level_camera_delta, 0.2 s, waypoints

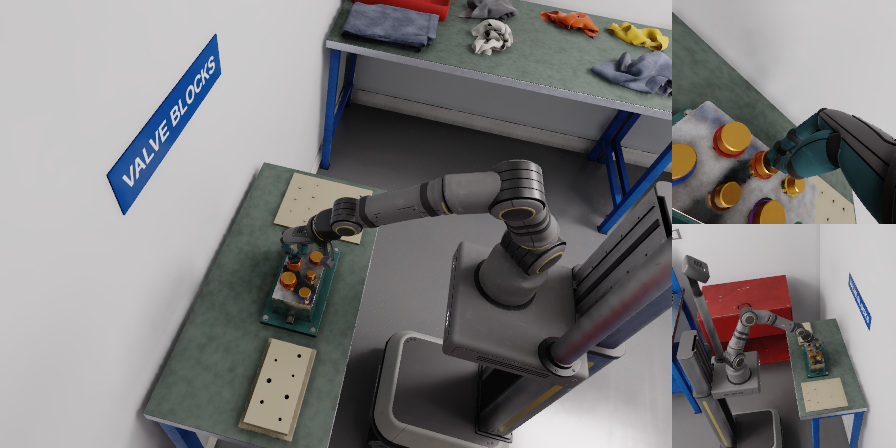R -18 904 609, 0 100 0, -94 0 34, 0, tips 12 36 104, 19 41 105, 5 41 105. Base. Camera 1018, 7 78 62, 100 -9 0

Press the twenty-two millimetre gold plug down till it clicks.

R501516500500500501501t501506497i499497498m500497498 B500500500
